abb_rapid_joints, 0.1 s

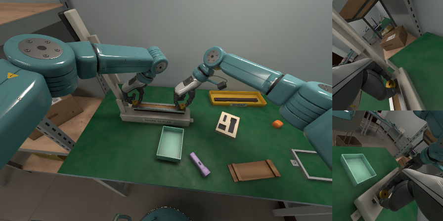R joints 88 20 -80 64 110 -73 -63, 550 -49 109, 0 -1 -100, -20 98 -2, 10, tips 15 29 124, 16 65 125, 6 43 72. L joints 105 7 -115 62 90 -105 152, 562 166 110, 0 0 -100, 19 -98 0, 11, tips 15 -28 124, 15 -65 125, 7 -43 73. Torso joints 280. Base. Camera 157 4 513, 66 3 -75, 5 -100 0
T_ROB_R: MoveAbsJ [87.6,19.7,-80.3,63.8,109.9,-72.5,-62.9], vmax, fine, tool0;
T_ROB_R: g_MoveTo 10.3;
T_ROB_R: Set_thumb [14.9,28.9,123.7];
T_ROB_R: Set_index [15.7,64.8,125.1];
T_ROB_R: Set_middle [6.3,43.5,72.5];
T_ROB_L: MoveAbsJ [105.0,6.8,-115.0,61.7,90.5,-105.1,152.0], vmax, fine, tool0;
T_ROB_L: g_MoveTo 10.9;
T_ROB_L: Set_thumb [15.3,-28.4,124.1];
T_ROB_L: Set_index [15.4,-65.2,125.0];
T_ROB_L: Set_middle [6.6,-43.4,72.8];
Set_torso [280.4];
Set_base [0.0,0.0,0.0];

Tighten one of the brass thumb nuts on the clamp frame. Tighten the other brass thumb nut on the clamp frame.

T_ROB_R: MoveAbsJ [88.1,27.8,-83.9,80.7,97.9,-56.8,-29.6], vmax, fine, tool0;
T_ROB_R: g_MoveTo 0.0;
T_ROB_R: Set_thumb [16.8,46.9,117.9];
T_ROB_R: Set_index [17.8,47.0,119.2];
T_ROB_R: Set_middle [6.3,43.5,69.5];
T_ROB_L: MoveAbsJ [108.5,13.1,-116.2,78.8,80.8,-97.4,140.7], vmax, fine, tool0;
T_ROB_L: g_MoveTo 0.0;
T_ROB_L: Set_thumb [17.3,-47.0,118.3];
T_ROB_L: Set_index [18.0,-47.7,119.3];
T_ROB_L: Set_middle [6.6,-43.4,69.8];
Set_base [0.0,-0.1,0.0];
